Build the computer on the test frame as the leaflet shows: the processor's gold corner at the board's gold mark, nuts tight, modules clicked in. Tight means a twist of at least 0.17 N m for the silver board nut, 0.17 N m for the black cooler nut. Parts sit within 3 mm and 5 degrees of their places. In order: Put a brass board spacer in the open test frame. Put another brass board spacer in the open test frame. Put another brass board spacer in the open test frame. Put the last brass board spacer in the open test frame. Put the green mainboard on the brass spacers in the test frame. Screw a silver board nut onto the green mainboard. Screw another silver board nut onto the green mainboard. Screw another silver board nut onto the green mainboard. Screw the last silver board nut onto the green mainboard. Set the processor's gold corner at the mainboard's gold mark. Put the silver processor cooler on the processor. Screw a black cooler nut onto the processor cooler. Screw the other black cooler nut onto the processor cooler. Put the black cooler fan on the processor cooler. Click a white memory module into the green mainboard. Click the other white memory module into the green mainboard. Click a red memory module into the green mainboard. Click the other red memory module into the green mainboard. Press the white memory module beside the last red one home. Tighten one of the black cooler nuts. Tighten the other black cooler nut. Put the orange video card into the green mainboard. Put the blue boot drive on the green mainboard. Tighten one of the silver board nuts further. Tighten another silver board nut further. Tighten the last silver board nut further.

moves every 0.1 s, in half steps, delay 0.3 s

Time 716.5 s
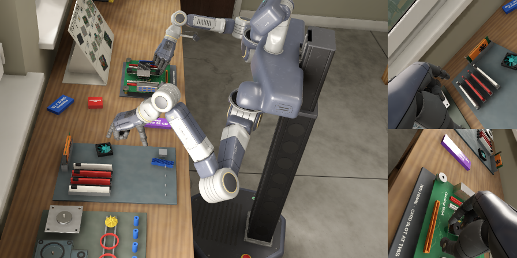C542 R498812693479598503480499402017t516527624i516574626m507544574r490541566l478539560e585769728 L480764523499600500598501481072t515513623i515394623m506457574r490460566l479461559e551763482

R575498462i500499500e560504508
R555498497i500501500
R504496521t510511500i500501500
R479498526t505509499
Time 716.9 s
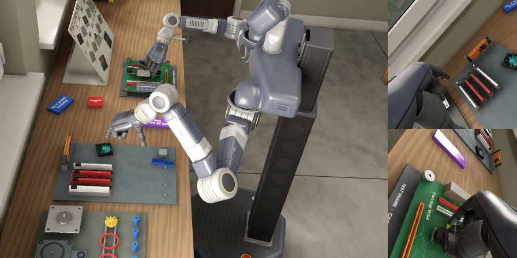C542 R498813686479598505478501402023t506517625i515567625m507544574r490541566l478539560e586770728 L478764524500600499598500481072t515513623i515394623m506457574r490460566l479461559e551764482

Rt502503500
Rt499500500
hold
hold
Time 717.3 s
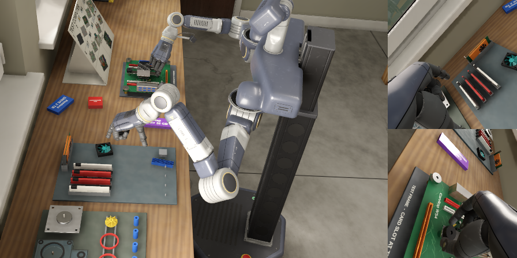C542 R498813690479598504478500402013t517528624i515568625m507544574r490541566l478539560e585770728 L479764524499600500598500481072t515513623i515394623m506457574r490460566l479461559e551764482

hold
R500500500
hold
hold
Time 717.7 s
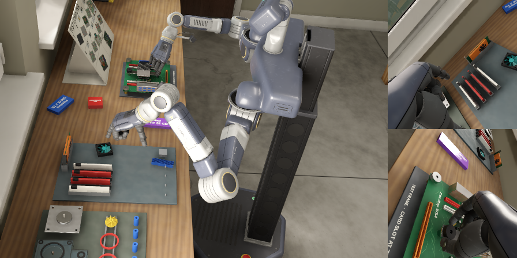C542 R498812690479598504478500402014t515527625i515568625m507544574r490541566l478539560e586770728 L479764524499600500598501481072t515513623i515394623m506457574r490460566l479461559e551764482

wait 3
R506500501
R528500510
R539500519
R491498526e488494501
